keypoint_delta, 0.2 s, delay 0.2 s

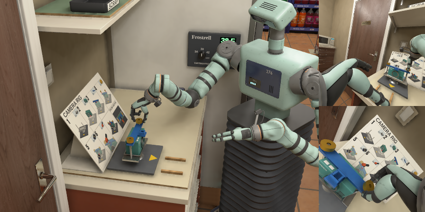R -94 787 1326, 0 100 1, -98 0 19, 17, tips 14 19 104, 12 60 105, 6 36 61. L 236 769 1174, -73 45 52, 65 25 71, 81, tips 13 10 103, 18 -89 104, 3 -89 105. Base. Camera 952, 0 48 88, 100 1 0

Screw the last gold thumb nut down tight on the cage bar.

R500500500496500501505500499t483503500i517496500m500500500 L500500500
